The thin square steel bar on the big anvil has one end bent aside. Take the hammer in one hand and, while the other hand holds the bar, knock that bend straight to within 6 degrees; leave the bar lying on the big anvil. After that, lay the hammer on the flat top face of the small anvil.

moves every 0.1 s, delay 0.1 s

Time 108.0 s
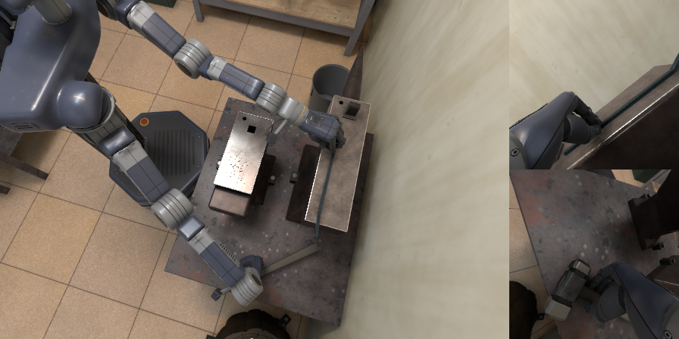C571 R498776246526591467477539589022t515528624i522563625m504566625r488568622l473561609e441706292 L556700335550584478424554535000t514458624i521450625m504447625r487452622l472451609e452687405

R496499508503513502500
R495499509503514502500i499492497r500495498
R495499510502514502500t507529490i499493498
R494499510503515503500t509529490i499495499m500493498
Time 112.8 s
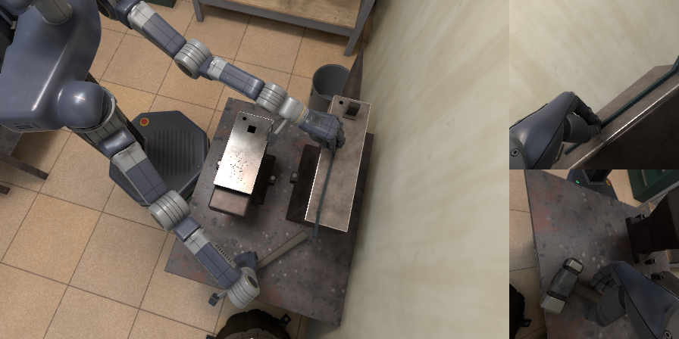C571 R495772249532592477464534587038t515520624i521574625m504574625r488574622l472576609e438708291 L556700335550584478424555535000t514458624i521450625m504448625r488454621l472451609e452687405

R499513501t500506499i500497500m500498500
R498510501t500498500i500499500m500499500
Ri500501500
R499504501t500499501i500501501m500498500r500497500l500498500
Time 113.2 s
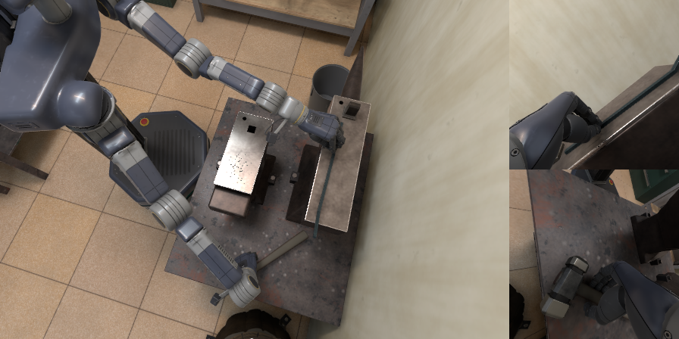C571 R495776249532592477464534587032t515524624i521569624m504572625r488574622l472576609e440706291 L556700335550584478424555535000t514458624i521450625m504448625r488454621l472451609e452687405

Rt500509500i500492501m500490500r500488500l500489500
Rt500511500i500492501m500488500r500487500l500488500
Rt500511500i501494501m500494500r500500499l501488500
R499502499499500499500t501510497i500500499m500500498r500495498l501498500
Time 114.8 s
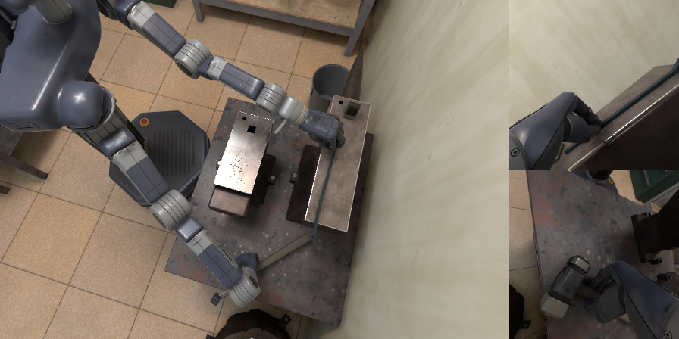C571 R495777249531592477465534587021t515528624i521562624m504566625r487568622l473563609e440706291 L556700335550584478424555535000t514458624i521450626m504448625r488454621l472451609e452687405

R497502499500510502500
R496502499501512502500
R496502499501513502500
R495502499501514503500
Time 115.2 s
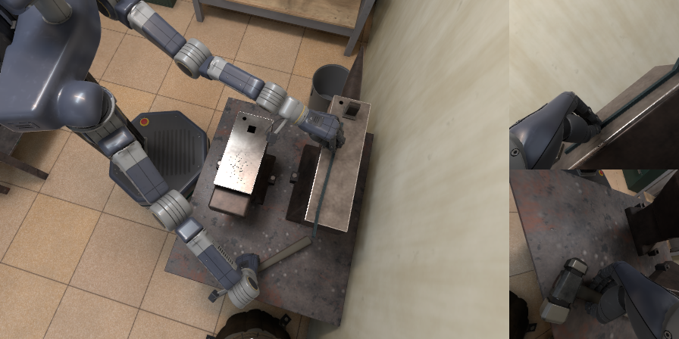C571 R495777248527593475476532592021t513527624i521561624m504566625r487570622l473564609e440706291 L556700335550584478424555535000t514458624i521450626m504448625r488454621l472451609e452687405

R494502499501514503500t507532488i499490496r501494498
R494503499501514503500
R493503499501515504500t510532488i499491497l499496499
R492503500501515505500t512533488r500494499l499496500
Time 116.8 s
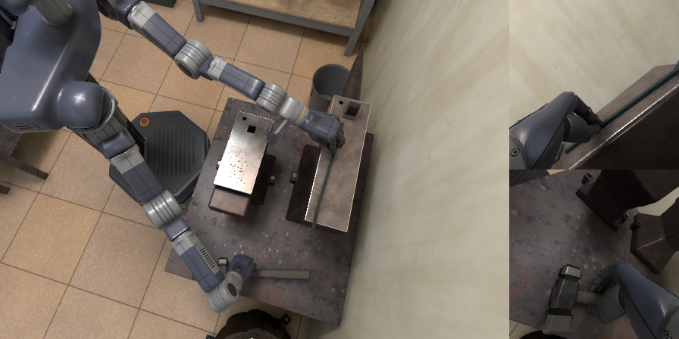C571 R484776251501598480539518590023t509524624i520559624m504565625r487570622l472569610e431717294 L556700335550584478424555535000t514458624i521450626m504448625r488454621l472451609e452687405

R482505512506515504500l497493499
R482505513506514504500t509534488i500491497m500493498l501493499
R483505512506513503500m500493497
R486505510505511503500i500489496l502494499
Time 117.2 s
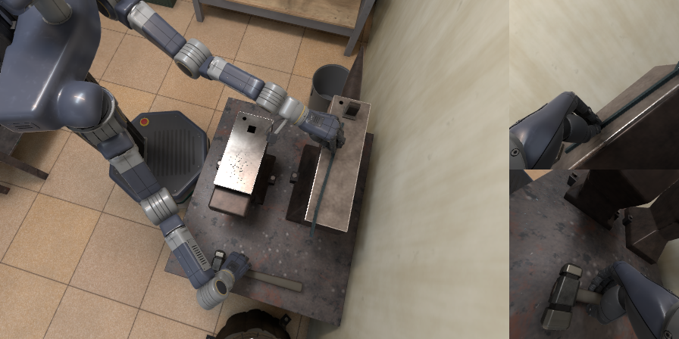C571 R479776254496599485553514583022t507525624i521559624m504565625r487570622l471568610e427723297 L556700335550584478424555535000t514458624i521450626m504448625r488454621l472451609e452687405

R489505509504508503500t513533488i499491496l502495499
R491505507t516533489i499492497l502495499
Rt518533489l500496499
Rl500497500
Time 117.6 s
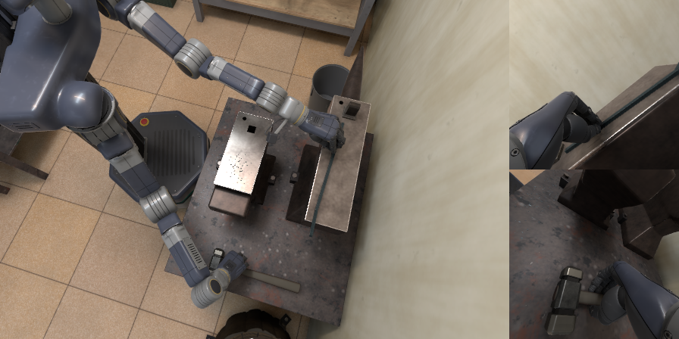C571 R477776255495599489559512580020t503526623i520557623m504564624r487570622l472569609e425725299 L556700335550584478424555535000t514458624i521450626m504448625r488454621l472451609e452687405

Rt518533489l499497500
Rt518533489
R492502506502503502500l498497500 L499501501
R489500508502504502500t518533488
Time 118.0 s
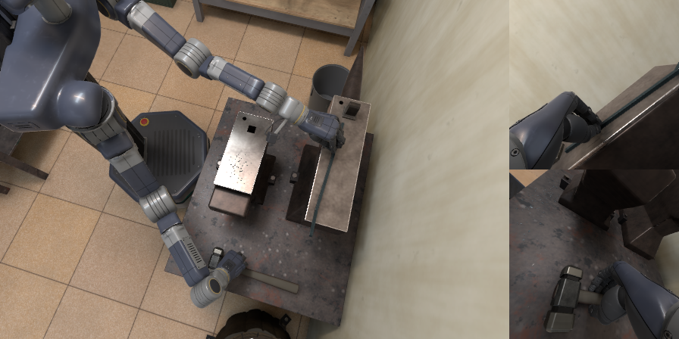C571 R477776256495599489559512580021t505526623i520558624m504564624r488570622l472569609e424725299 L556700335550584478424555535000t514458624i521450626m504448625r488454621l472451609e452687405

R485499511502508502500
R482500513501513502500t519533488i500490496l498496500
R482500513501515501500
R483500514502515500500
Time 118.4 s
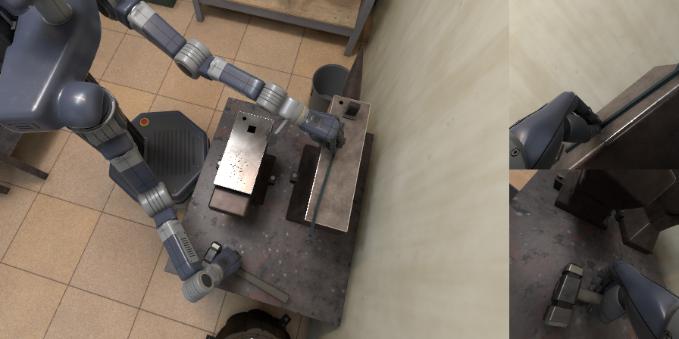C571 R471776259493599490569512571021t508526624i521560624m504565624r488569622l470566609e421730304 L556700335550584478424555535000t514457624i521450626m504448625r488454621l472451609e452687405

R484500513502515500500t515532488i499487495l503496499
R483501512502515501500
R484501511502515501500
R486501510501516501500i499485494r500497499l499500500
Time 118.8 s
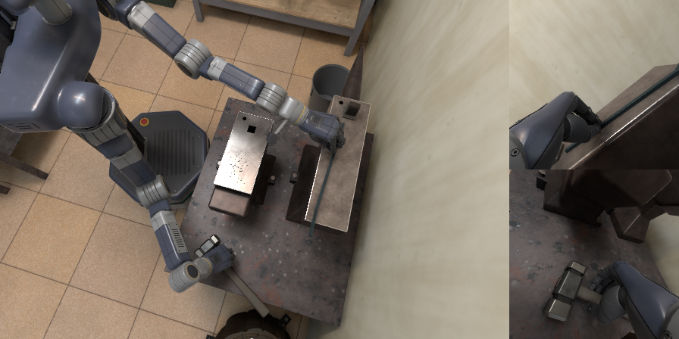C571 R466776262492599493583511555021t510527624i521561624m504565624r488567621l473562609e416736312 L556700335550584478424555535000t514457624i521450626m504448625r488454621l472451609e452687405

R487501509501515501500l500500501
R488501508501515501500
R489501506501515500500t512530489l500499500
R490501505501515500500
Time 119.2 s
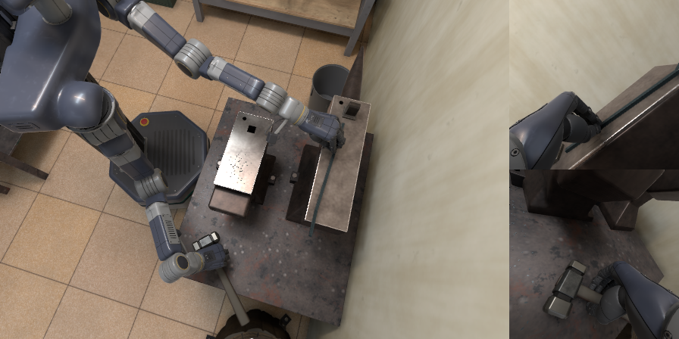C571 R462776264491599495593510536021t511527624i521562625m504565624r487567621l473562610e412739319 L556700335550584478424555535000t514457624i521450626m504448625r488454621l472451609e452687405

R491501503501515501500
R492501501501515501500
R493500499501515500500
R493499497500516500500
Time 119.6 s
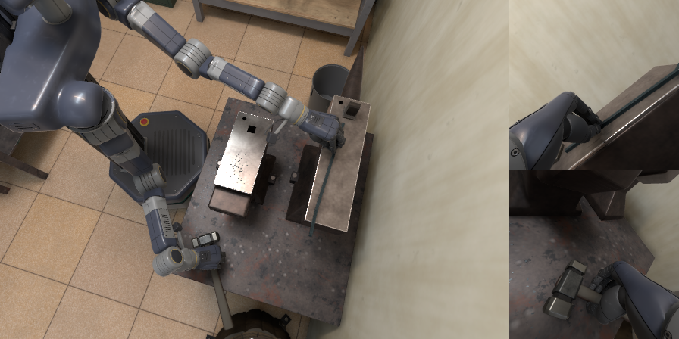C571 R459776264490599498598510515021t511528624i521562625m504565625r487568621l472562609e410741324 L556700335550584478424555535000t514457624i521450626m504448625r488454621l472451609e452687405

R494499495500516501500
R495499493500516500500t510530489i499483493m501491497 L499501502
R496499491500516500500
R496499489500517500500
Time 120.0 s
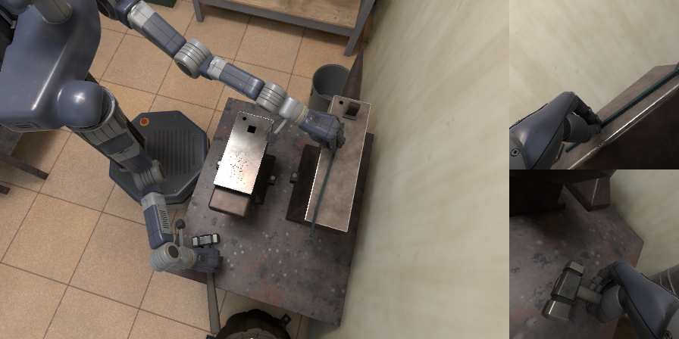C571 R457776263490599501599510495021t511527624i521561624m505565625r488568621l473562609e409742328 L556700335550584478424555535000t514457624i521450626m504448625r488454621l472451609e452687405

R497499486499517500500
R498499484499517500500
R499499481499517500500i499485494m499492497r500497500
R501499478499517500500
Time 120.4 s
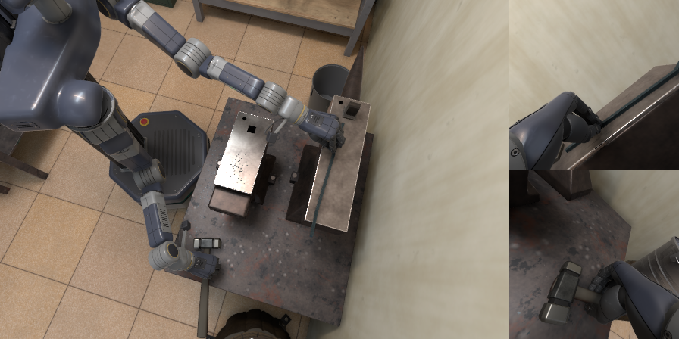C571 R457776258490599503596511473022t514525624i521560624m505565625r488569621l473562609e409742329 L556700335550584478424555535000t514457624i521450626m504448625r488454621l472451609e452687405

R503499476499516500500t505533488i499487495m500493497
R504498475499515500500 Lt502495499i500503499m500502499
R503498481499512499500t503533488r500496499
R502498486499508499500 Lt501496498i500502499
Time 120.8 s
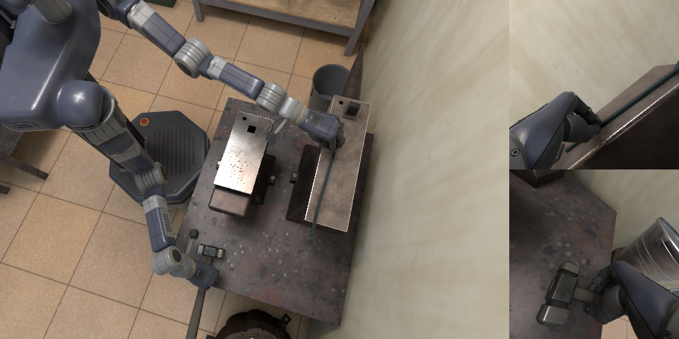C571 R458777250490599506588511455023t515525625i521560624m505565625r488569622l472561609e411741325 L556700335550584478424555535000t514458625i522450626m504448625r488454621l472451609e452687405

R501497492499505500500t502533488 Lt502492497i499504498
hold
hold
Rt502533488
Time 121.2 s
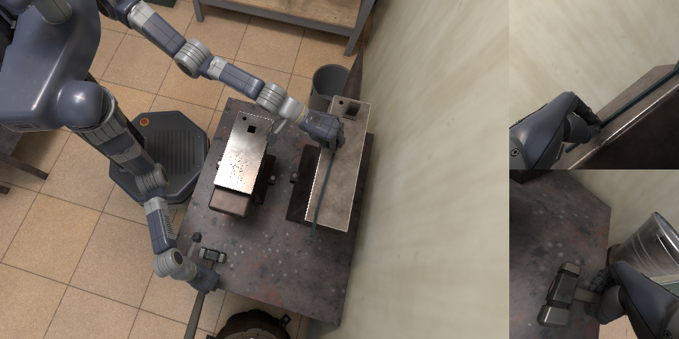C571 R459777248490599506586511451023t514525625i521560624m505565625r488569622l472561609e412740324 L556700335550584478424555535000t513458624i521451625m504448625r488454621l472451609e452687405

R499497498
R499498497499499499500
R498499496499498499500t501532488
R498500495499497500500
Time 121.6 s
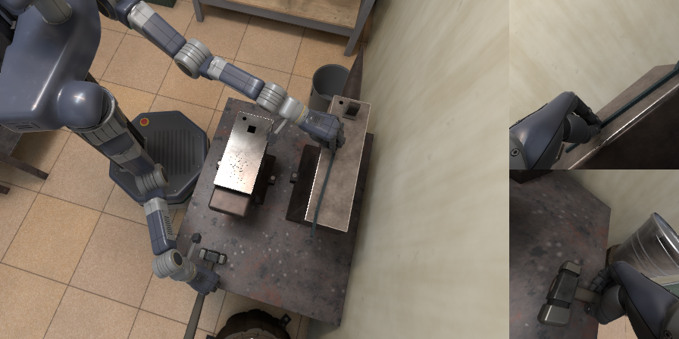C571 R459777247491599505587511452022t513525624i520560624m505565625r487569622l472561609e412740324 L556700335550584478424555535000t513458624i521451625m504448625r488454621l472451609e452687405

R498501494500496500500 L499501500
R497502493500495500500t499532489r501495499
R496503493499495500500
R496503493499495500500
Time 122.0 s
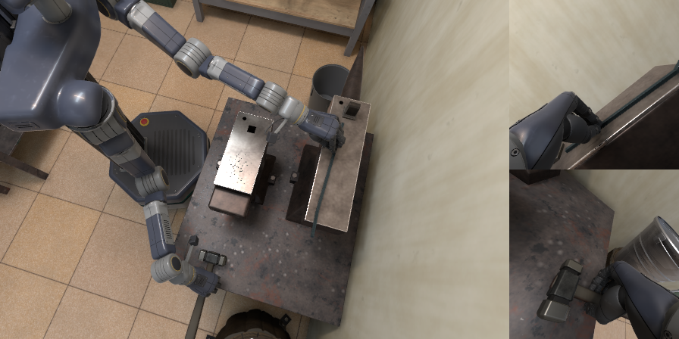C571 R458777246491599505590511458022t514526624i520560624m505565624r488568622l472561609e413740321 L556700335550584478424555535000t513458624i521451625m504448625r488454621l472451609e452687405

R496504493t497524492i500489496m500495498r500498499 L499501501
R497504495500499500500t498508498i500496499m500498500r500499500 Lt502495499i500502500
Rt500499500i500501500m500501500r500502500l500501500
R497503498t500498500i500502500m500503500r500503500l500503500 Lt502496498i500502499
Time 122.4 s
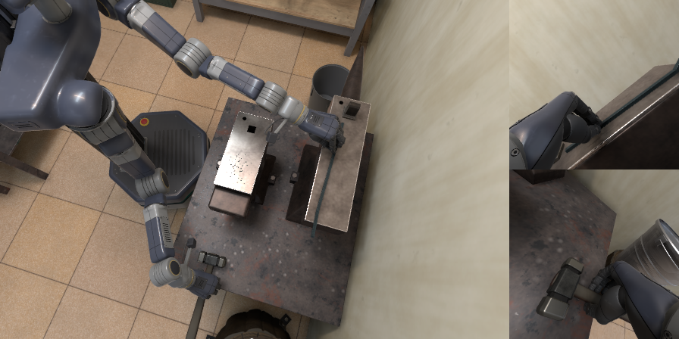C571 R458778244491599504592510462023t514525624i521561624m505564625r488567622l472561609e413739319 L556700336550584478424555535000t513457624i521449626m504448625r488454621l472451609e452687405

Rt500497500i500503500m500504500r500504500l500504500 Li500503499
Rt500496500i500504501m500505501r500505500l500505500 Lt502493497i499505498
Rt500490500i500515501m500513501r500511500l499514501 L499501501t502493498
Rt501484500i500528501m499520501r500514500l498523500
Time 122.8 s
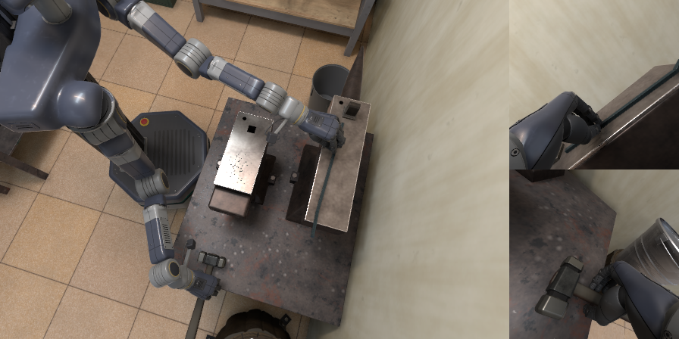C571 R458778244491599504592510462030t514520624i521564624m505568624r488573622l472567609e413739319 L556700335550584478424555535000t514457623i522449626m504448625r488454621l472451609e452687405

Rt501479500i499537499m499530501r500518501l499523498
R499502501t501477499i499542495m499536498r500525500l501520495
Rt500482498i500538489m499534494l502514494
Ri501510497m500530493r500511499l501510495
